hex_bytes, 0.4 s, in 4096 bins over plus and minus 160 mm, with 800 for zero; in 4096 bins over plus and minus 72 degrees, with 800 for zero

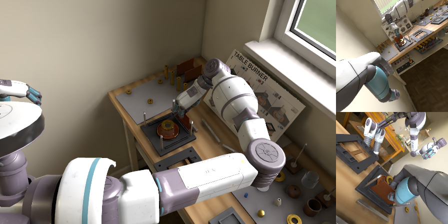R 61 996 880, -22 96 18, -84 -9 -54, 0, tips 22 49 153, 33 66 155, 9 66 154. L -543 843 754, 0 100 1, -87 0 -48, 58, tips 21 -19 153, 30 -97 154, 6 -97 155. Base. Camera 1100, 0 75 66, 100 0 0

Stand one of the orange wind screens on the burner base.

80580E835804821804FFF80080080080080080080080080080080080080080080083D800800800800800800800800800800800800
